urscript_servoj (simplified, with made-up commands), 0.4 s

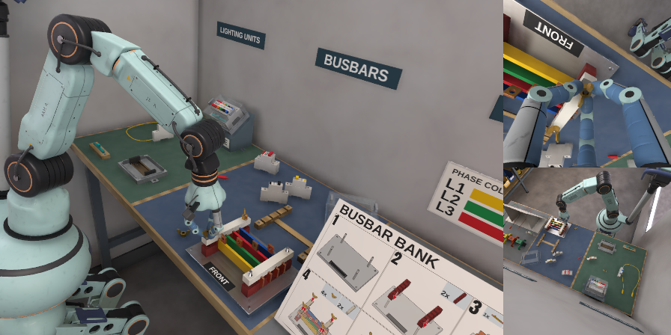R joints 62 12 105 14 55 -161, 221 -399 89, 5 -4 -100, -2 100 -5, 11, tips 0 -14 147, 10 6 146, -13 7 146. Torso joints 152. Base. Camera -172 -923 654, 61 61 -50, 74 -66 9
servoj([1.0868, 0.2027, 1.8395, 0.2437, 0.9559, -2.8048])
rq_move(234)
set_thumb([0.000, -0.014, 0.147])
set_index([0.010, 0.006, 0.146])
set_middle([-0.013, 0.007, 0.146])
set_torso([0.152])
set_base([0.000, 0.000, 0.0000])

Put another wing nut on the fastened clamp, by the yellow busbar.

servoj([1.0665, 0.2004, 1.8411, 0.2073, 0.9450, -2.3547])
rq_move(255)
set_thumb([0.000, 0.000, 0.140])
set_index([0.003, -0.004, 0.141])
set_middle([-0.005, -0.002, 0.141])
